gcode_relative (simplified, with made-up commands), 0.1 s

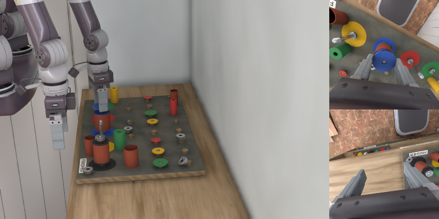R 262 -400 205, 0 0 -100, 0 100 0, 94. L 354 -2 124, 0 0 -100, -26 96 0, 55. Base. Camera 428 -1650 798, 8 92 -39, 100 -10 -2

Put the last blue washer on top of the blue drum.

T2 G91 G1 X-0.3 Y-0.3 Z-3.8 A0.0 B0.0 C0.0 S50.4
